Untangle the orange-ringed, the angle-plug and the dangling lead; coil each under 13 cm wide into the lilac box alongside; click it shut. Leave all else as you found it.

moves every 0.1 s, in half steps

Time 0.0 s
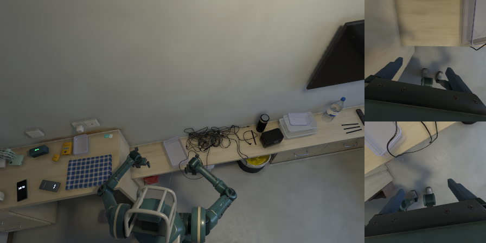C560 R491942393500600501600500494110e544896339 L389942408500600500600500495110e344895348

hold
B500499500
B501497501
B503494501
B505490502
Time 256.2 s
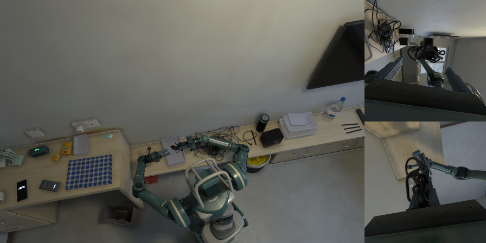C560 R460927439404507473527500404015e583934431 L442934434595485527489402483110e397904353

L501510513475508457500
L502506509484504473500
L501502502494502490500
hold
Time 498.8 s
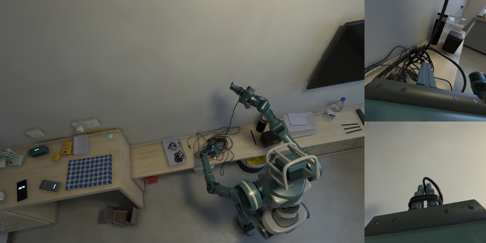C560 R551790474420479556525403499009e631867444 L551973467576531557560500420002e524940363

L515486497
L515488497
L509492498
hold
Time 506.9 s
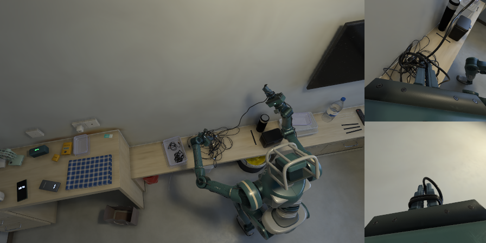C560 R607809483435447555551417480009e664909454 L527943465560567544560500420005e506915367

R575526512506504510500e549550485
R575524512506504510500
R573524512504504509500
R573526512504504509500
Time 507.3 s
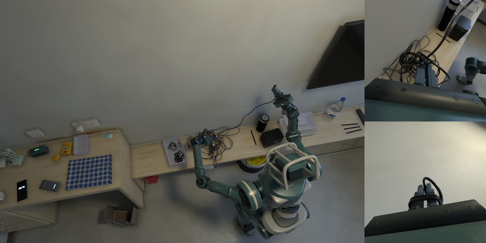C560 R622814485441441555556421475009e675918450 L527943465560567545560500420005e506915367

R573526512504504509500
R575526512504504509500
R569524511502504509500
R544516506
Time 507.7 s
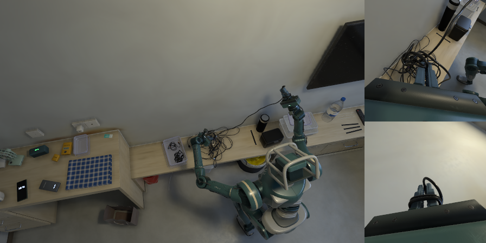C560 R637820488446436555560425472009e687926445 L527943465560567544560500420005e506915367

R516504502
hold
hold
R500500500
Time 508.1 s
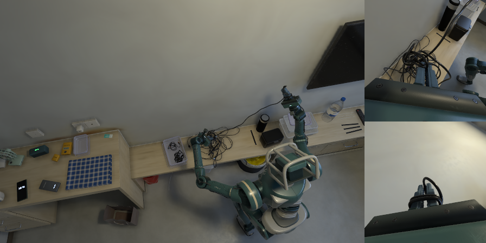C560 R638820488446436555560425472009e689926444 L527943465560567544560500420005e506915367

R502498500
R506496501
R510492502
R510492500
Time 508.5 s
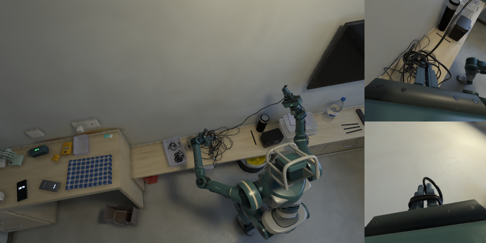C560 R639819488446436555560425472009e690925444 L527943465560567545560500420005e506915367

R510490500e497500503
R508492500e495500503
R508492500e501498502
R510492500e508496502
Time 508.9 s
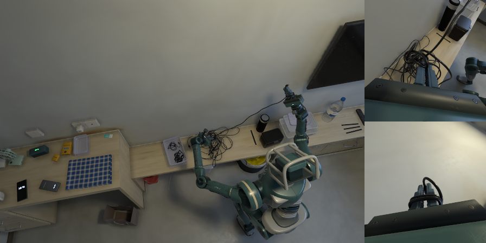C560 R641817488446436555560425472009e690925445 L527943465560567545560500420005e506915367

R510492502e510494502
R510492502500502500500e510494502
R510492502e508496502
R510492500e508496502
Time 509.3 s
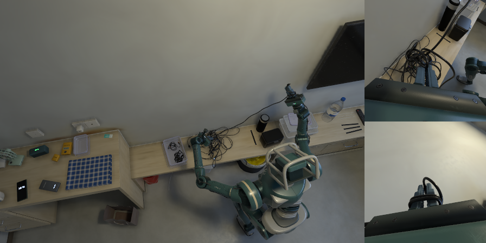C560 R643816488447436555560426471009e692923445 L527943465560567545560500420005e506915367

R510492500e510492502
R510492500e510492502
R510492502e508494502
R510492502e508494502
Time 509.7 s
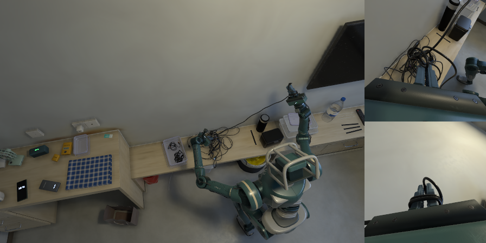C560 R645814489447436555560426471009e693922446 L527943465560567545560500420005e506915367

R510492502e510496500
R510492500e510496500
R510492500e510496500
R510492500500500500500e510496500
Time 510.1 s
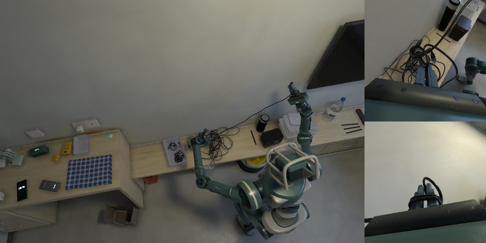C560 R647813489447436555560426471009e695920446 L527943465560567545560500420005e506915367

R510492502e510496500
R510492502e510496500
R510492502e512496501
R510492500e512494501
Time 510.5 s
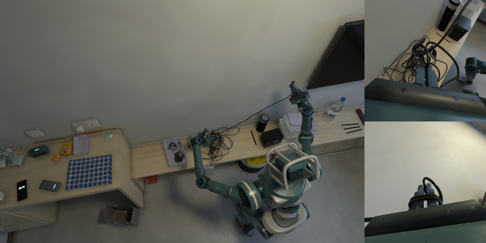C560 R649811489447435555561426471009e697919446 L527943465560567545560500420005e506915367

R510492500
R510490500
R510492502
R510492502
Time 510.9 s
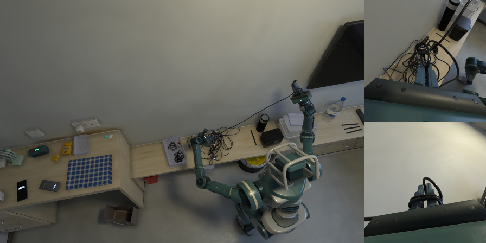C560 R651810490447436555561426471009e698917446 L527943465560567545560500420005e506915367

R510492502
R510492500
R510492500
R510492500
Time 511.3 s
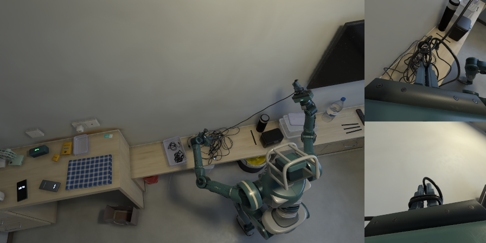C560 R653808490447435555561426471009e700916446 L527943465560567545560500420005e506915367

R510492502
R510492502
R510492500
R512492501
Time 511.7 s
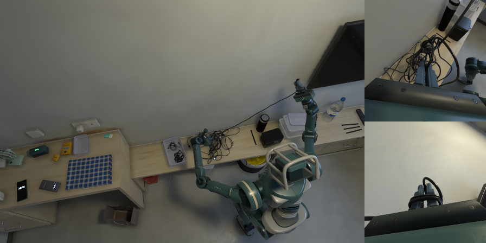C560 R655807490447435555561426471009e702915446 L527943465560567545560500420005e506915367

R512492501
R510492502500500500500
R510492502
R510492502
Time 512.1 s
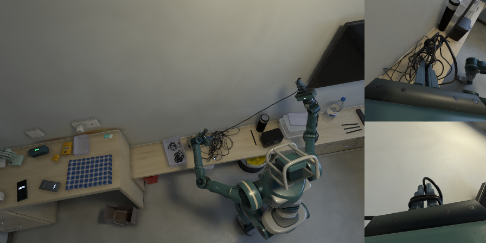C560 R657805491447435555561426471009e703913446 L527943465560567545560500420005e506915367

R510492500
R510492500
R510490500
R512490501
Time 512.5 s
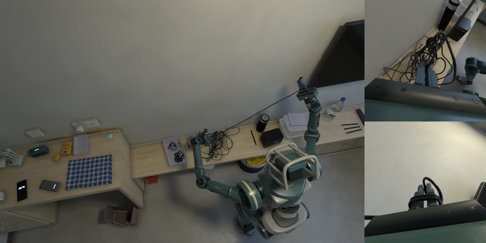C560 R659804491448435555561426471009e705912446 L527943465560567545560500420005e506915367

R512490501
R512492501
R510490500
R512490501
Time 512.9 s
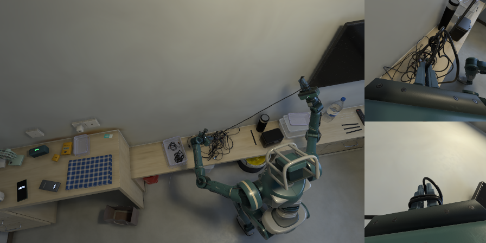C560 R661803491448435555561426471009e706910446 L527943465560567545560500420005e506915367

R512490501
R512492501
R510492500 L496502499
hold
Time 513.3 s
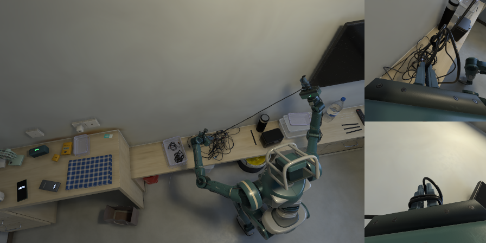C560 R662802492448435555561426471009e708909446 L527943465560567545560500420005e506915367

hold
hold
hold
hold
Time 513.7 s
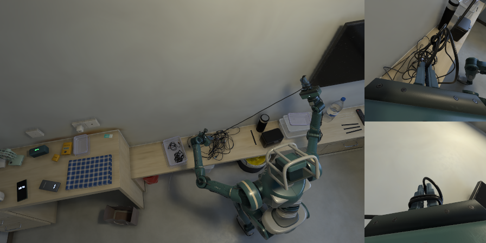C560 R663801492448435555561426471009e708909446 L527943466560567545560500420005e506915367

hold
hold
hold
hold
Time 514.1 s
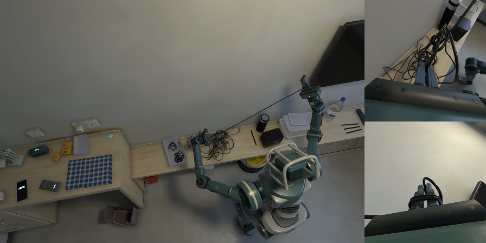C560 R663801492448435555561426471009e708909446 L527943466560567545560500420005e506915367

hold
hold
hold
R483480496 L500506502502490499500
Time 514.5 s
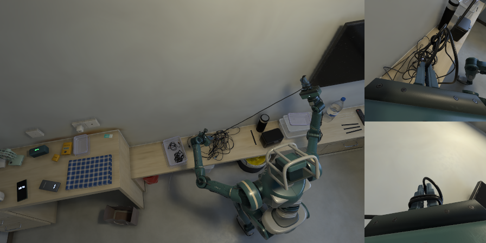C560 R663801492448435555561426471009e708909446 L527943466560567545560500420005e506915367

R461462493499498496500 L503510503505482497500
R447454491498498493500 L501514502507478496500
R449458492496498491500 L500510502507476496500
R447460491498496491500e463454526 L501510502507476498500
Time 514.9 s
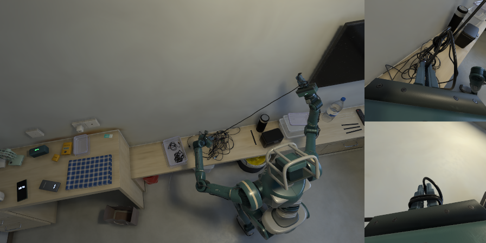C560 R652793490444438556559423474009e702901451 L528945466553562557572501431005e505918361

R445460489498496491500 L501510502507476498500
R443462490496496491500 L501512502507476496500e493508469
R443462490496496491500 L501512502507476496500
R443464490496496491500 L501512502507478496500
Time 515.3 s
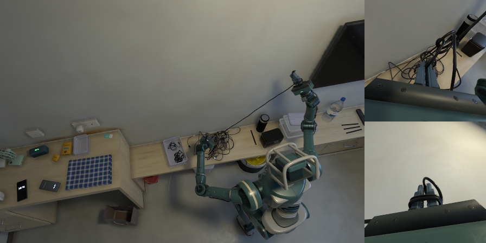C560 R640785488439443555555420477009e694891456 L529947467544558568583503444004e504920355

R441464490498498491500 L501512502507478498500
R441466490498498493500 L501510502507476498500
R441468490496498493500 L502510500507476496500
R439470489496496491500 L502512500507478496500
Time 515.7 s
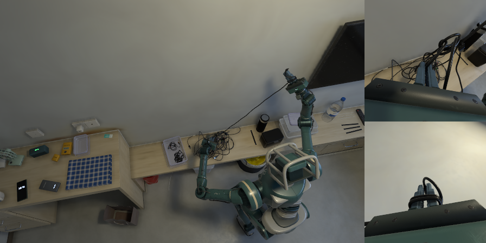C560 R628778487436447556552417480009e685881458 L529949468534553578591503458004e504922351

R437470489496496491500 L501510502507478498500
R437470489496498491500 L503510503507478498500
R435472488496498493500 L505510503507476496500
R435474486496498493500 L503510503507476496500
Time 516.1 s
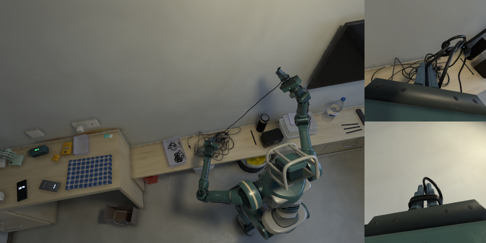C560 R616773485432452556548414483009e677872458 L530950468523549584596503472004e506926348

R435476488496496491500 L503508503507478496500
R435476488498498491500 L501508502507478498500
R435478488498498493500 L501510502507476498500
R435482488496498493500 L501510502507476498500
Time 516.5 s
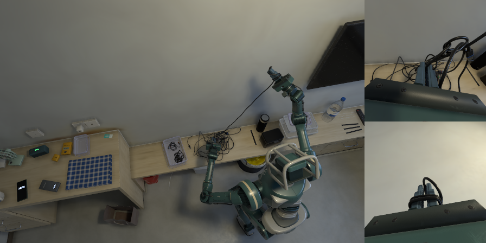C560 R601768482429457556543411487009e668863456 L531952469509544590599501490004e512934346

R441484490496498493500 L501508502507478498500
R463488493 L500506500505486497500
R486496497 L500502500
hold
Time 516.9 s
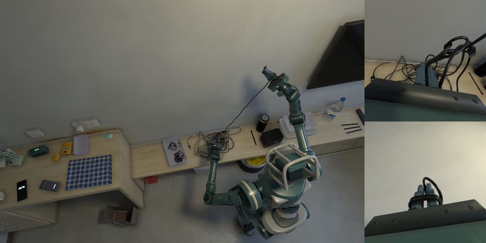C560 R595767481427460556541410488009e663859454 L531953469502541591600499498004e518941345

hold
hold
hold
hold
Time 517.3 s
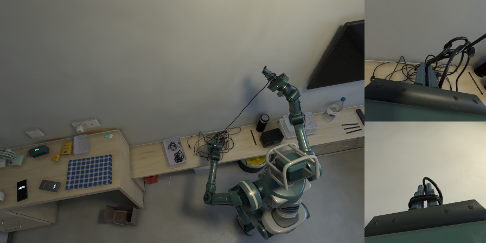C560 R595767481427460556541410488009e663859454 L531953469502541591600500498004e518941345

hold
hold
R474496496497500495500 L504510501
R447494491496498493500 L508518502
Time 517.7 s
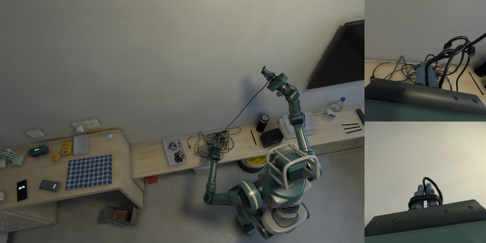C560 R591766481426462556540409490009e662858454 L532954469502541591600500498004e518941345

R431494486496498491500 L512524503
R435498488496498493500 L511522505
R437500489496498493500 L511520505
R433500488496498493500 L512520503
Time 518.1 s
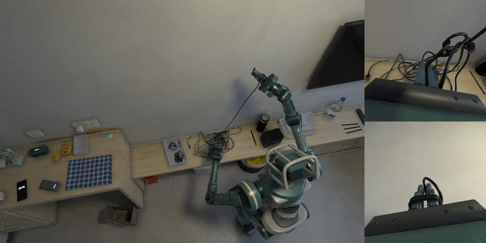C560 R577766479424467556535407493009e654852450 L534959470502541591600500498004e521943346

R433502488496500491500 L512520503
R435502488496500493500 L512520503
R435506488496500493500 L511520505
R435508488496500493500 L511520505
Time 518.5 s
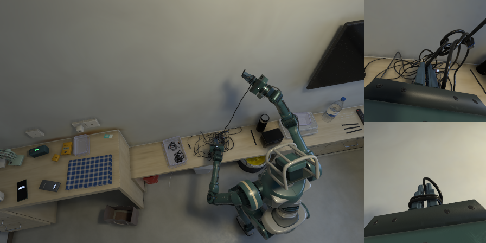C560 R563767476422473557531405496009e645848444 L536963471502541591600500498004e524945346

R435508488496498493500 L513520505
R437508487496498493500 L512520503500500500531
R461508493 L506514501
R486504497499500498500
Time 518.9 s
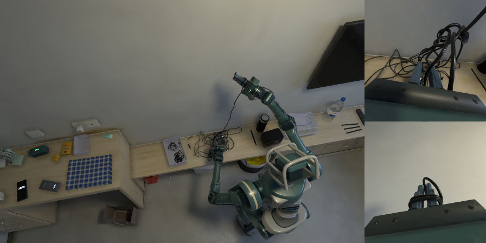C560 R553769474421477557527404499009e638844438 L538966471502541591600500498023e526947347

L502498500
L502498500
hold
hold
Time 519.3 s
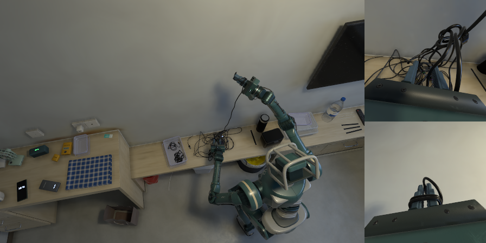C560 R553769475421477557527404499009e638844438 L538966471502541591600500498035e526947347

hold
L499498496
L500488475
L499478454
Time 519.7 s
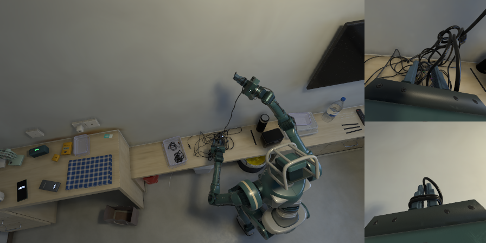C560 R553769475421477556527404499009e639844438 L538965468502541591600500498035e526947345

L497470446
L498464450
L498452465500508500500
L500438482500516500500
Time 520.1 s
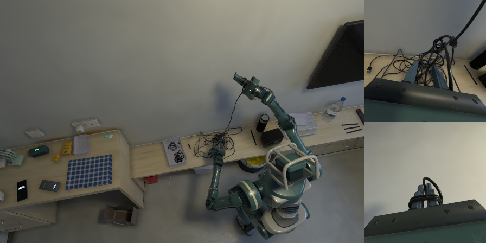C560 R553769475421477556527404499009e639844438 L538956459505541591600500494035e521944336

L498424500500522500500
L498416508500526500500
L498412510500526500500
L498416510500524500500
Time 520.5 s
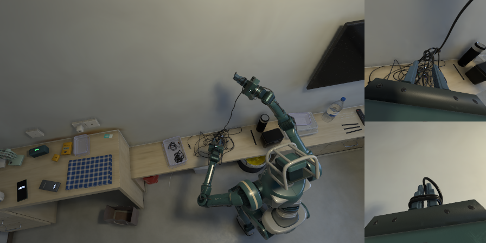C560 R553769475421477557527404499009e639844438 L537938460521541589597500477035e507930339

L499448506500516500500
L500480502
L502500500
hold
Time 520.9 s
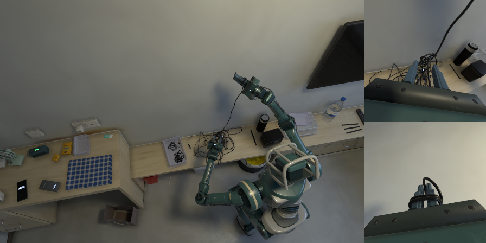C560 R553769475421477557527404499009e638844438 L537934461525541588596500472035e503924341

hold
hold
hold
hold
L510488509498516501505
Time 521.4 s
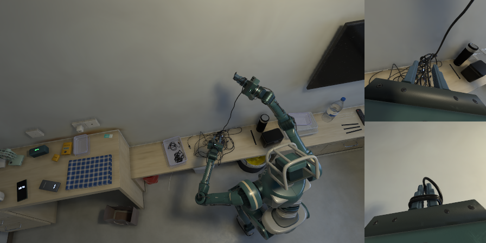C560 R553769475421477557527404499009e639844438 L537934461525541588596500473035e504924341

L521476515495530503500
L524468520495538503500
L526472519495538503500
L526472519495538503500
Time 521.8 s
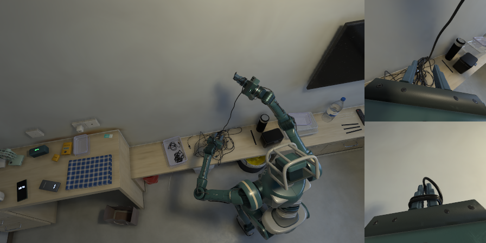C560 R553769475421477557527404499009e639844438 L542929465544545578587500451040e502918350

L528476519495538503500
L529486524496526501500e512492552
L530500528498514500500e514498543
L529516532
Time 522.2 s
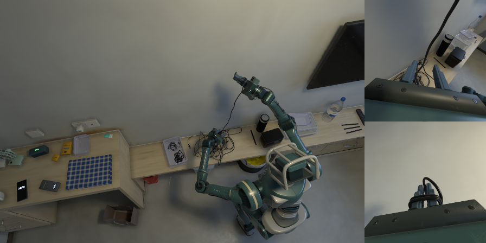C560 R553769475421477557527404499009e638844438 L548926470558547567576500435040e504917361

L531524534
L532526537
L529524534
L518516521
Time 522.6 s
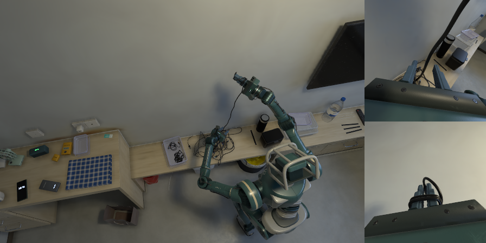C560 R553769475421477557527404499009e639844438 L554931477558547566575499434040e509920368

hold
hold
hold
L482486479500500500510
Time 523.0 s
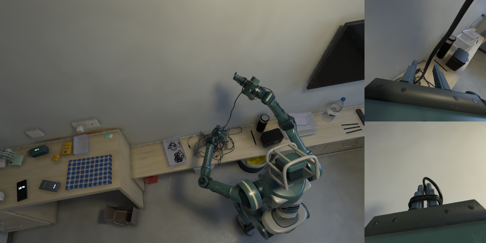C560 R553769475421477557527404499009e638844438 L555931478558547566576500434040e510920369

L462474460500500500526
L451476455500502500500
L455490464500504500500
L459512482501512496500
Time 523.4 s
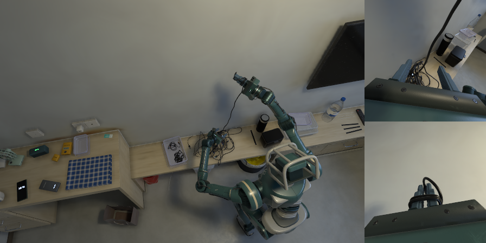C560 R553769475421477556527404499009e639844438 L546927469559547565574500433066e505918361

L458534496503520495500
L459552507503524495500
L458556512505524495500
L460560513505526495500
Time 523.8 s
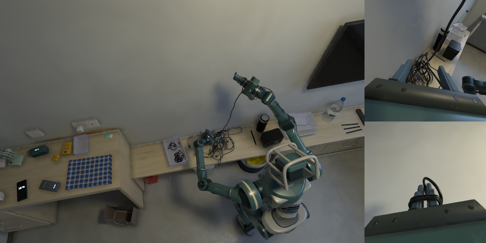C560 R553769475421477557527404499009e639844438 L537938471572543555562499421066e509921365

L460558511505524495500
L465552510505522497500
L469544509503518497500
L477540509503514497500
